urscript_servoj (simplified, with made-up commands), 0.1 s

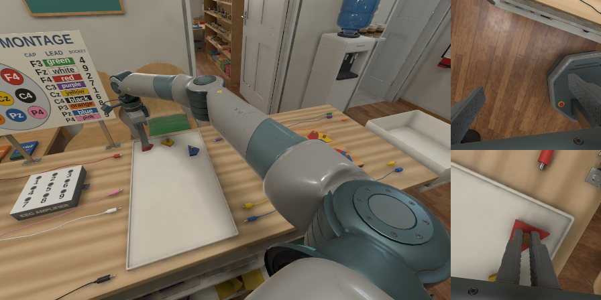R joints 88 21 -95 43 -87 85 -57, 809 -273 31, 0 0 -100, 98 -20 0, 12. L joints -4 120 12 130 118 -76 41, 391 411 228, 0 0 -100, 0 -100 0, 128. Torso joints 620. Base. Head -45 41. Camera 115 -58 553, 53 -53 -66, -71 -71 0
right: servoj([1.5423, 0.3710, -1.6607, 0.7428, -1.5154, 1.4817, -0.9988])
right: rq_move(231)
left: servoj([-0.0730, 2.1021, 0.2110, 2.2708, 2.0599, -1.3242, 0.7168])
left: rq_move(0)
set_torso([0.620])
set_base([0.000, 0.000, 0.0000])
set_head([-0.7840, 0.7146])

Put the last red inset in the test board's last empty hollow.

right: servoj([1.5726, 0.3993, -1.6568, 0.7906, -1.5099, 1.5090, -0.9799])
right: rq_move(242)
left: servoj([-0.0718, 2.1019, 0.2107, 2.2717, 2.0598, -1.3244, 0.7174])
set_base([0.000, 0.000, 0.0005])
set_head([-0.7827, 0.7146])
